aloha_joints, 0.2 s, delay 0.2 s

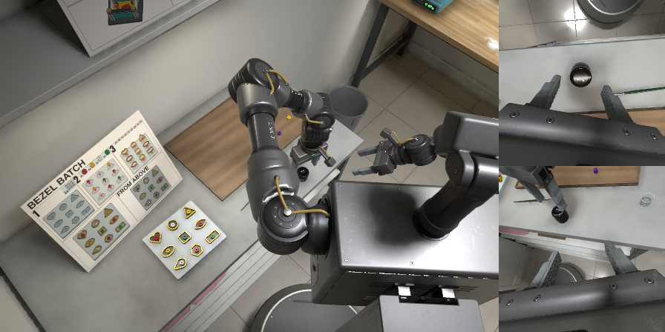R joints 75 34 -109 111 -21 -15 -99, 474 -38 108, 18 68 -71, 94 -34 -8, 75. L joints 92 15 -124 103 -57 -5 26, 469 140 75, 0 0 -100, -49 87 0, 70. Torso joints 861. Base. Camera -264 350 1267, 52 -2 -86, 4 -100 4
[1.605, 0.259, -2.168, 1.796, -0.988, -0.091, 0.446, 0.64, 1.303, 0.594, -1.908, 1.931, -0.366, -0.259, -1.734, 0.68, 0.861, 0.000, 0.000, 0.000]

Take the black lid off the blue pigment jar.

[1.580, 0.253, -2.174, 1.771, -0.977, -0.102, 0.430, 0.55, 1.303, 0.593, -1.908, 1.930, -0.367, -0.259, -1.733, 0.68, 0.861, 0.000, 0.000, 0.000]
